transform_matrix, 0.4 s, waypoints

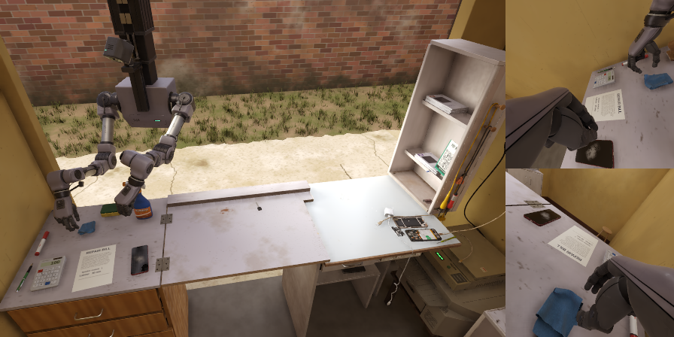R 656 -198 85, -9 7 -99, 96 28 -6, 37, tips 15 21 124, 23 72 125, 5 75 125, -11 40 66, -27 37 60. L 701 97 211, 0 0 -100, -75 66 0, 0, tips 14 -43 124, 21 -53 126, 5 -51 125, -12 -41 60, -27 -39 55. Base. Camera 1619 662 1086, -82 -3 -57, -4 100 0
right matrix: -0.277 0.957 -0.086 0.656 0.957 0.283 0.068 -0.198 0.089 -0.064 -0.994 0.085; gripper: 0.037; thumb: 0.015 0.021 0.124; index: 0.023 0.072 0.125; middle: 0.005 0.075 0.125; ring: -0.011 0.040 0.066; little: -0.027 0.037 0.060
left matrix: -0.658 -0.753 -0.001 0.701 -0.753 0.658 0.000 0.097 0.001 0.001 -1.000 0.211; gripper: 0.000; thumb: 0.014 -0.043 0.124; index: 0.021 -0.053 0.126; middle: 0.005 -0.051 0.125; ring: -0.012 -0.041 0.060; little: -0.027 -0.039 0.055
base: 0.000 0.000 0.000

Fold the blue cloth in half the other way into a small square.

right matrix: -0.259 0.962 -0.085 0.659 0.964 0.263 0.034 -0.188 0.055 -0.073 -0.996 0.078; gripper: 0.027; thumb: 0.015 0.029 0.123; index: 0.023 0.066 0.124; middle: 0.005 0.069 0.124; ring: -0.011 0.040 0.064; little: -0.027 0.038 0.058
left thumb: 0.015 -0.046 0.123; index: 0.021 -0.050 0.125
